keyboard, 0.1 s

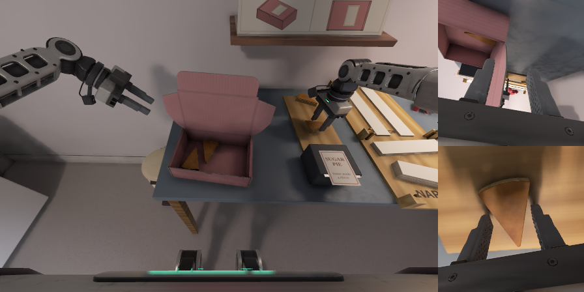R 389 452 453, 0 100 0, -15 0 99, 50. L -225 331 409, 70 71 1, -2 0 100, 42. Base. Head 0 53. Camera 490, 0 80 60, 100 0 0

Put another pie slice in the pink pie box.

R> f2 x3
